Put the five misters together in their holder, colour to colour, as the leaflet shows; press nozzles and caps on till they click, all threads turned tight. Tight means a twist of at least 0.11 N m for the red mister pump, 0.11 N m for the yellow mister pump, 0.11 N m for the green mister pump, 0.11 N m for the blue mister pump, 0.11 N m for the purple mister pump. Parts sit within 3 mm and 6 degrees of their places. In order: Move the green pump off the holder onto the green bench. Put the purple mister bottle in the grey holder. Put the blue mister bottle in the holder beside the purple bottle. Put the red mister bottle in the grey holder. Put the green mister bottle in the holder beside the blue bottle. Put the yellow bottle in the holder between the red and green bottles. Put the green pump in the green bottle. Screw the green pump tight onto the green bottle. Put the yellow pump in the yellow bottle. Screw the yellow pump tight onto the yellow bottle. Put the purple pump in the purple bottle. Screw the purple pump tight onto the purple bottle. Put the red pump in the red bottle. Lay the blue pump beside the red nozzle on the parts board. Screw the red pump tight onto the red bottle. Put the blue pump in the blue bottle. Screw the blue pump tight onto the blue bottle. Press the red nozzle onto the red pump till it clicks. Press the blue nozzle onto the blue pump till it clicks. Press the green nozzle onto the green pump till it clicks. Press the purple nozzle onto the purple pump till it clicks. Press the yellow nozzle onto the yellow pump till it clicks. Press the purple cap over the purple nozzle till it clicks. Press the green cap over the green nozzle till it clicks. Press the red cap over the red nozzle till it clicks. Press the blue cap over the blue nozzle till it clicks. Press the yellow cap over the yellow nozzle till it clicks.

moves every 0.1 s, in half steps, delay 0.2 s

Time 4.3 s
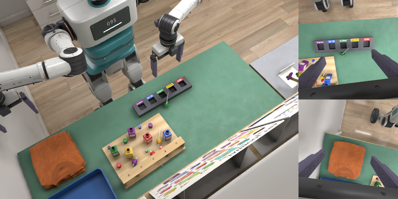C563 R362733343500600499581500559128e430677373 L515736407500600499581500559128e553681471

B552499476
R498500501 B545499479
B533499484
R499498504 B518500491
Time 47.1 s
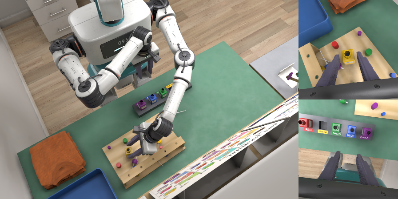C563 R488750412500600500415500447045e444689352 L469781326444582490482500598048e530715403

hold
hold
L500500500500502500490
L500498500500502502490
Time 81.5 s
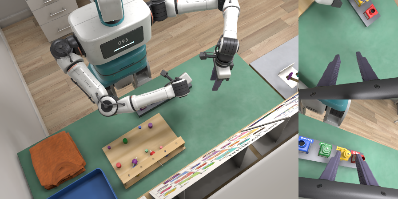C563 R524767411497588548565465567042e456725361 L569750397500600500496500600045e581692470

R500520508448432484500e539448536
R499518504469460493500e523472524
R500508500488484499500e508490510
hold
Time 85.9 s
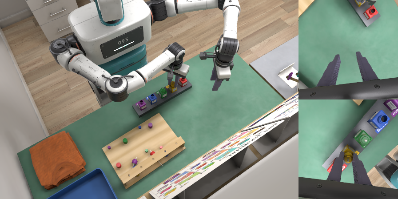C563 R523777414500600500413500550023e464707367 L569750396500600500496500600045e581691470

R500500498500500500500
R500500498
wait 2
R500500500500456500500
R500500500500412500500
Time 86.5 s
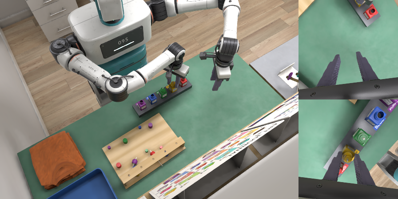C563 R523777414500600500414500551033e464707367 L569750397500600500496500600045e581691470

R500500500500400500500
R500500500500398500500
R500500500500398500500
R500500500500398498500
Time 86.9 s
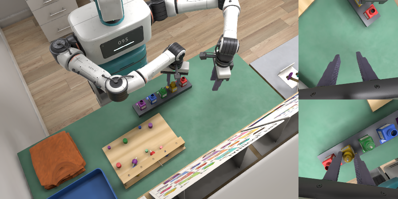C563 R523777414500600500400500491033e464707367 L569750397500600500496500600045e581691470

R500500500500398498500
R500500500499398498500
R500500500498400500500
R500500500500400500500
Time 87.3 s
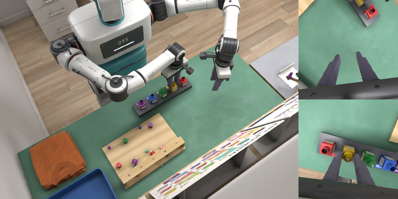C563 R523777414500600501436500423033e464707367 L569750397500600500496500600045e581691470

R500500500500398500500
R500500500500398500500
R500500500500398500500
R500500500500398500500
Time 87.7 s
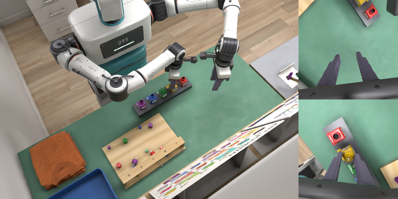C563 R523777414500600500509500400033e464707367 L569750396500600500496500600045e581691470

R500500500500398498500
R500500500500400498500
R500500498500400500500
R500500500500398500500
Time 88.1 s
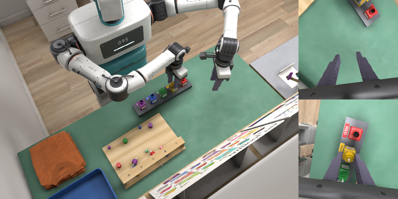C563 R523777414500600500577500436033e464707367 L569750397500600500496500600045e581691470

R500500500500398500500e500508500
R500500500500398500500
R500500500500398500500
R502500500500398500500
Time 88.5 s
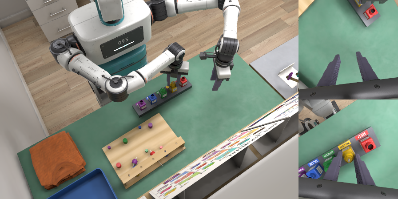C563 R523777414500600500600500509033e464708367 L569750397500600500496500600045e581691470

R502500500498400500500
R500500500498400500500
R500500500500398500500
R500500500500406500500
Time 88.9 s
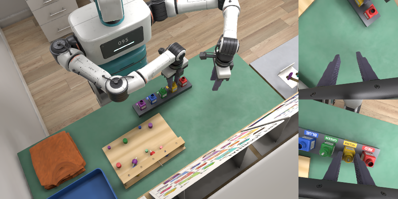C563 R523777414500600500564500577033e464708367 L569750397500600500496500600045e581691470

R500500500500442500500
R500500500500480500500
hold
R500500500500500500467
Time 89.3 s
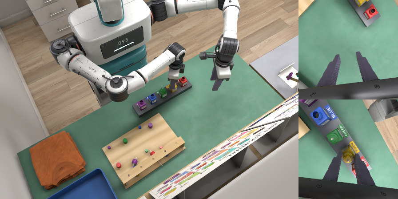C563 R523777414500600500514500599033e464708367 L569750397500600500496500600045e581691470

hold
hold
hold
hold
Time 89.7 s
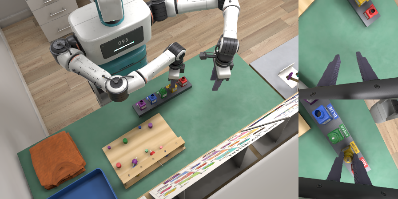C563 R523777414500600500514500599024e464708367 L569750397500600500496500600045e581691470

hold
R500500500500546500500
R500500500500590500500
R500500502500602500500
R500500502502604500500
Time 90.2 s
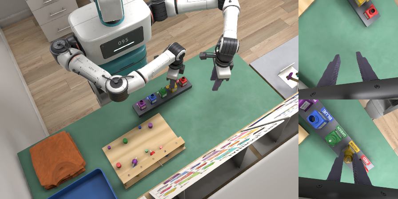C563 R523777414500600500546500589023e464708367 L569750397500600500496500600045e581691470

R500500500502604500500
R500500500502604500500e500508498
R500500500500604500500
R500500502500604500500
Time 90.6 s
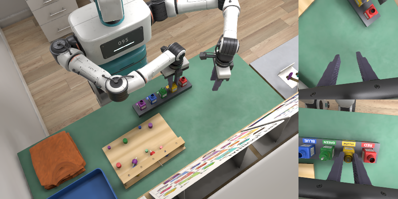C563 R523777414500600500596500529023e464708367 L569750396500600500496500600045e581691470

R500500502500604500500
R498500500502604500500
R498502500502604500500
R498502501501604502500
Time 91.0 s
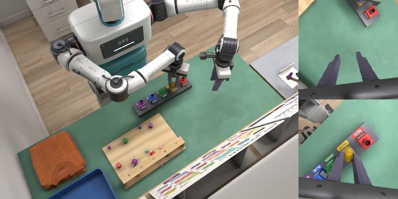C563 R523777414501600500587499451023e464708367 L569750397500600500496500600045e581691470

R498500501500604502500
R498500501500604502500
R498500501502602500500
R500500502502604500500
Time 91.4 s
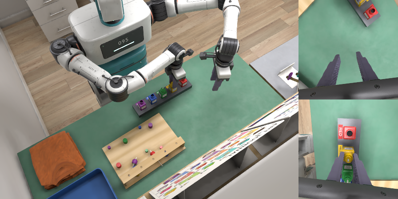C563 R523777414500600499525499403023e464708367 L569750397500600500496500600045e581691470

R500500502501604502500
R500500502501604502500
R500500502502604500500e499508498
R500500502502604500500
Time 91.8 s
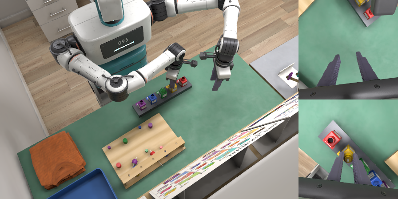C563 R523778413500600500448500415023e464707367 L569750396500600500496500600045e581691470

R500500502502604500500
R499500504502604500500
R499500504502604500500
R499500504502598500500
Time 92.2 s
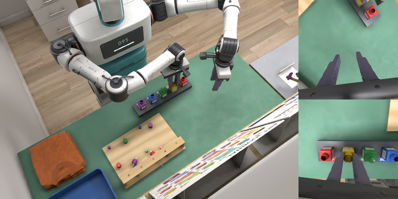C563 R523778413500600500403500478023e464708367 L569750396500600500496500600045e581691470

R500500500500562500500
R499500496500524502500
hold
hold
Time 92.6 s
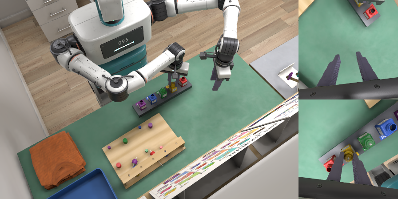C563 R523778414501600501403500522023e464708367 L569750397500600500496500600045e581691470

R499500498500514502500
R499500498500524502500
R499500498500520500500
hold
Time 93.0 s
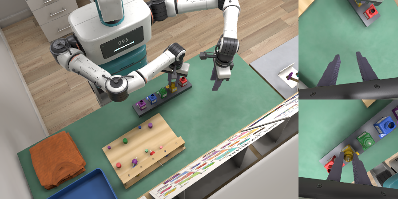C563 R523778414500600501405500530024e464708367 L569750397500600500496500600045e581691470

hold
R498500500500502502512
hold
hold
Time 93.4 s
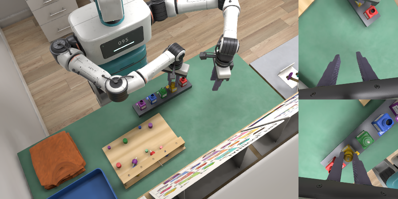C563 R523778414500600501406500533023e464708367 L569750397500600500496500600045e581691470

hold
hold
hold
hold
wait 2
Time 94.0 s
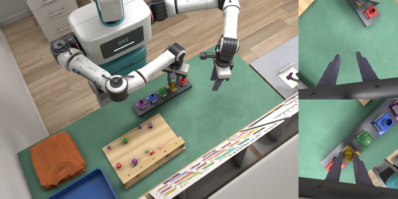C563 R523778414500600501406500534035e464708367 L569750397500600500496500600045e581691470

R500494500
R500486498
R500480498498498500500
R500486500
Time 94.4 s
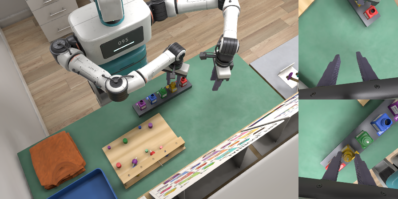C563 R523776414500600501406500534035e464707367 L569750397500600500496500600045e581691470

hold
R500500500
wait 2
R498488491500500500496
R492476482500494500500
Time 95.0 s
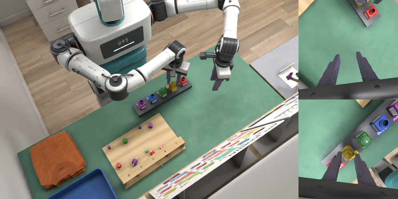C563 R523774414500600500406500533035e464706367 L569750397500600500496500600045e581691470

R483464467491468504500
R475456451482438508500
R460464425476416515500
R448478399472404522500
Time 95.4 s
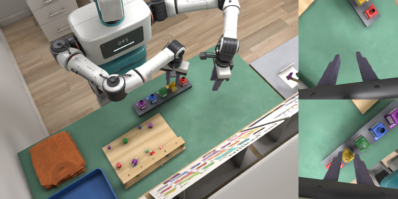C563 R520768408499600495401500516031e462700365 L569750396500600500496500600045e581691470

R442490390473400529500
R442496390475400535500e461458472
R443504392475402544500e464458479
R445508395476404550500
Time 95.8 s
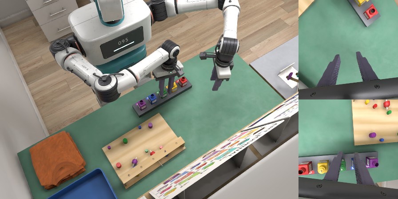C563 R509764386493596472417479448031e453692358 L569750396500600500496500600045e581691470

R445514395479406555500
R444520397482410559500
R446526399483414566500
R446532399483418572500
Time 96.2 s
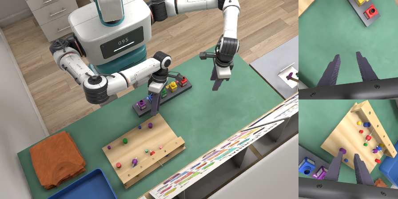C563 R496766362487585449486447416031e446688354 L569750397500600500496500600045e581691470

R446542399484422576500
R448550399486428577500
R454554407489440571500e500526492
R463554420492454562500
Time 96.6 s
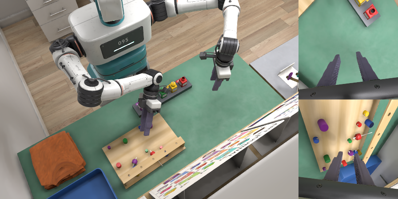C563 R484775339482568429564453439031e443689351 L569750397500600500496500600045e581691470

R478540444494472542500
R490522471497486522500
R498508489500494508500
hold
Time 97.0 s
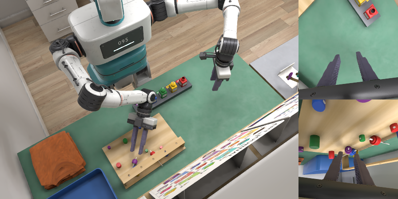C563 R477784324479556420592483464031e445694351 L569750396500600500496500600045e581691470

hold
hold
hold
hold
R500502502
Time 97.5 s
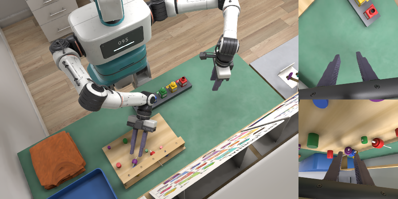C563 R477785323480556419593485466031e445695351 L569750397500600500496500600045e581691470

hold
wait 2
R497504493
R496508483
R492516471498500500500e485520486
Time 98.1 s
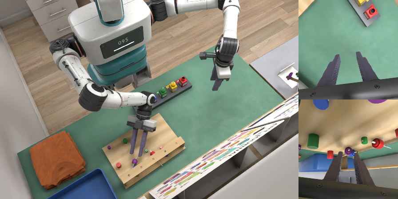C563 R477785323480555419593485466031e444695351 L569750397500600500496500600045e581691470

R490522465e478534480
R493518470e477528482
R496512481500500500468e484524488
R498506491
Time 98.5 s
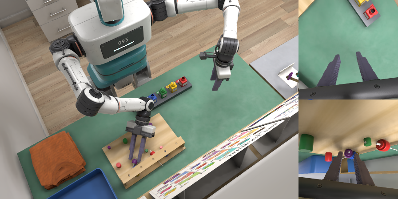C563 R475789316479555419593484466031e440700347 L569750396500600500496500600045e581691470

hold
hold
R500500502
R503496507
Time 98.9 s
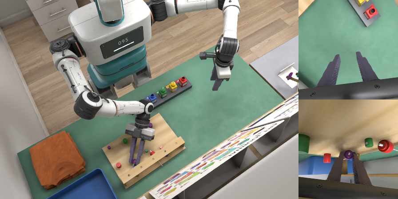C563 R475790315479555419593484466023e439702346 L569750397500600500496500600045e581691470

R505490515
R507480530
R510470544504500501500
R512460562523496507500
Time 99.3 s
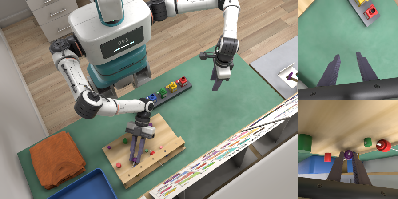C563 R476788319480555419593484466023e440700347 L569750396500600500496500600045e581691470

R512456581544490514500
R512454591561484519500
R510452597573480521500
R512452599578476518500
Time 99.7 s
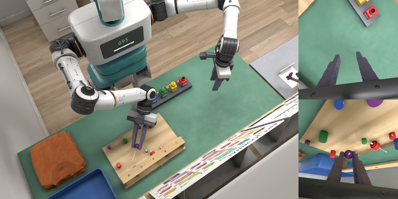C563 R478778336479575437596502471023e435690347 L569750397500600500496500600045e581691470

R512450597579474512500
R513448595580474509500
R511448595581472507500
R512446597580470500500
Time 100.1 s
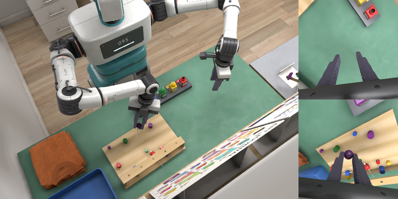C563 R481767357478596485598522499023e426688343 L569750397500600500496500600045e581691470

R514444600579472496500
R509456594572474492500
R505472585562480490500
R501490558543488494500
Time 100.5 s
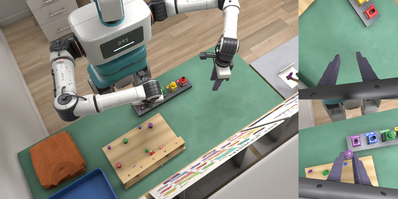C563 R483756379478591535594511531023e424697341 L569750397500600500496500600045e581691470

R499506529521494497500
R500508510509498498500
hold
R500500500
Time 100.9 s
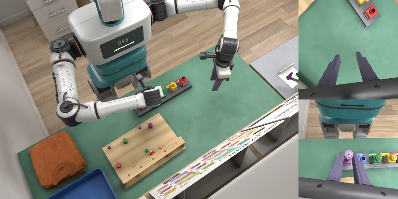C563 R483755387479583552593500538023e423704340 L569750397500600500496500600045e581691470

hold
R500502500
R498510501496500499500
R498518501492500498500
R498526500
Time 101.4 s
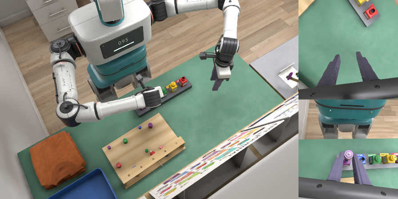C563 R483756387479583551593500538023e423704340 L569750397500600500496500600045e581691470

R500534500
R500548500
R500558500
R500552500e498520500
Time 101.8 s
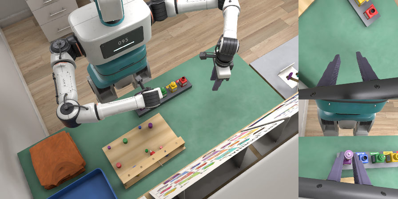C563 R483764387479584549593500538023e423707340 L569750397500600500496500600045e581691470

R500536500e500510500
R500518498
hold
R500500500
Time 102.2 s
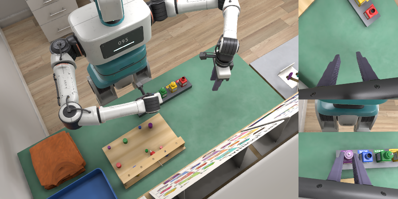C563 R483772387479584549593500538023e423711340 L569750397500600500496500600045e581691470

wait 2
R500502500500500498500
R502506500
R502508500
R500510500
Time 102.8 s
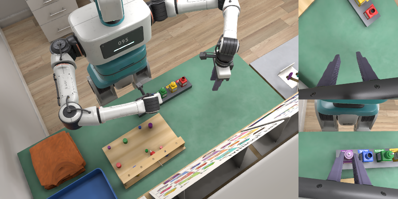C563 R483773387480585549593500538023e423711339 L569750397500600500496500600045e581691470

R500512500
R500514500
R500508500498500500500
hold
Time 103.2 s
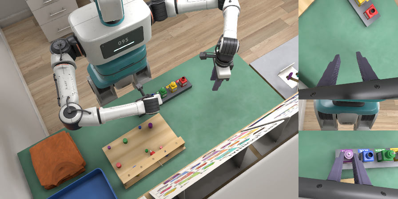C563 R483775387480585550593499538023e423712340 L569750397500600500496500600045e581691470

hold
hold
hold
R500500500500500500519
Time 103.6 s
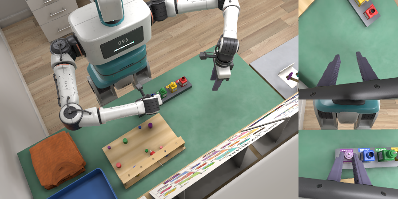C563 R483776387481585549593500538023e423712340 L569750397500600500496500600045e581691470

hold
hold
hold
R500498500
R501488496499496498500
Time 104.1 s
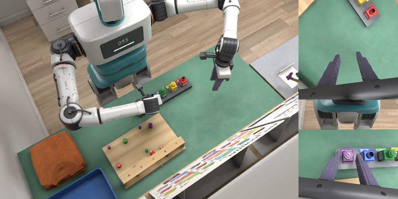C563 R483776387481585549593500538042e423712340 L569750397500600500496500600045e581691470

R503476495498488491500
R503474497489464475500
R502478500481438461500
R499484504474418455500
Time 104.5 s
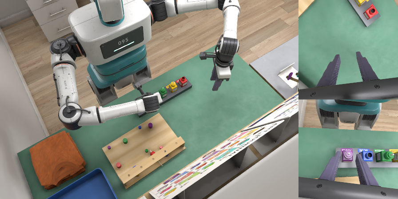C563 R483772386483589543586493550042e422710339 L569750396500600500496500600045e581691470

R499492506469410456500e503466503
R497502505467412466500
R497508505469420474500
R497512503479444485500
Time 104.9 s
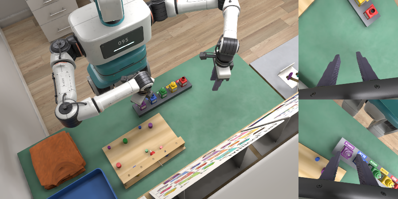C563 R483770387494599513533490594042e423703340 L569750397500600500496500600045e581691470

R498512501487468493500
R500508500492486498500
R500502500498496500500
hold
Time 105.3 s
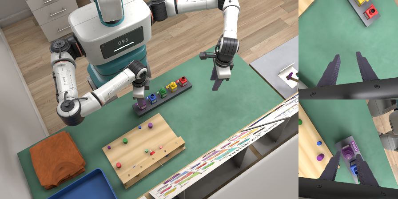C563 R483772388500600500503500600042e425702340 L569750396500600500496500600045e581691470

hold
R500516500500500500492
R500530500500500500460
R498522501502500500460
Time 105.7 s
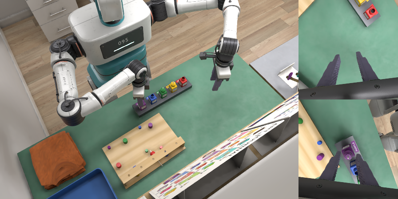C563 R483774388500600500503500600042e425703340 L569750397500600500496500600045e581691470

R500508500500500500460
R500500500500500500468
R500500500
hold
